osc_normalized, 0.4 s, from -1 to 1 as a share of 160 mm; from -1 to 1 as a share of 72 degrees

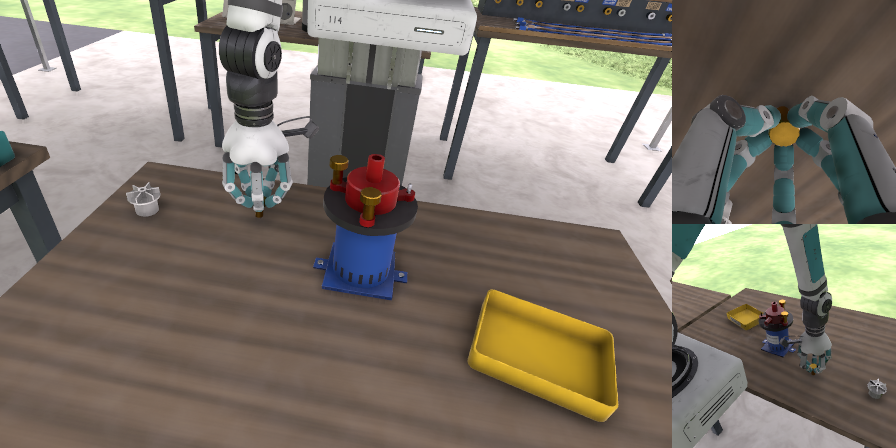R 460 -117 52, -1 0 -100, 96 -29 -1, 20, tips 0 -19 146, 18 -6 146, 11 14 146, -10 14 145, -17 -6 145. Base. Camera 1047 107 475, -79 -11 -60, -19 98 7

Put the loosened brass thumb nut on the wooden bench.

[-0.005, 0.000, -0.071, 0.000, 0.000, 0.000, 0.94, 0.000, 0.000, 0.000, 0.000, 0.000, 0.000, 0.000, 0.000, 0.000, 0.000, 0.000, 0.000, 0.000, 0.000, 0.000, 0.000, 0.000, 0.000]
